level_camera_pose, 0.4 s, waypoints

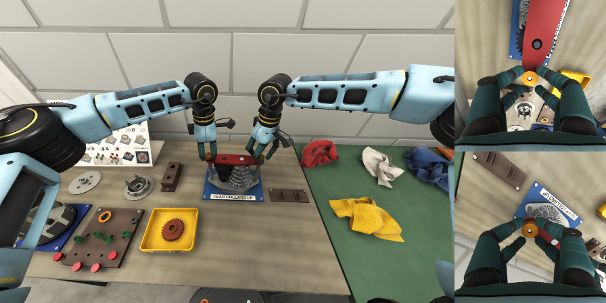R 115 374 361, 0 100 0, -84 0 -54, 16, tips 18 -16 131, 19 15 131, -19 16 131, -19 -16 131. L -66 374 368, 0 100 0, 16 0 -99, 17, tips 18 17 131, 19 -17 131, -19 -16 131, -19 16 131. Base. Head -2 45. Camera 562, 0 70 71, 100 0 0
R529593340500600500416500446016t500500500i500500500m500500500r500500500 L483593342500600500516500401017t500500500i500500500m500500500r500500500 B500500500 E500500

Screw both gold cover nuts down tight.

R529595340500600500503500400015t500501500i500501500r500500499 L484594342500600501593500463015t500499500i500501500
